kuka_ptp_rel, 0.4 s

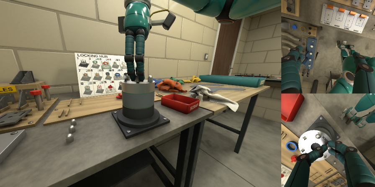R joints 100 82 -59 129 106 -95 -58, 375 -219 1002, 1 0 -100, -65 76 -1, 1, tips 0 -10 145, 12 8 147, -12 8 147. L joints 27 135 19 85 -44 114 -72, 339 403 1263, 0 0 -100, 0 -100 0, 126, tips 0 75 145, 12 -74 147, -12 -74 147. Torso joints 434. Base. Head -40 15. Camera 175 -60 1019, 74 -62 -26, -64 -77 0

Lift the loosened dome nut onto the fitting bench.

R: PTP_REL {A1 -2.72, A2 -1.66, A3 3.41, A4 -0.82, A5 -0.43, A6 -2.07, A7 -46.71}
R: GRIP(0.0)
L: PTP_REL {A1 -0.28, A2 0.13, A3 0.06, A4 -0.13, A5 0.05, A6 -0.11, A7 -0.11}
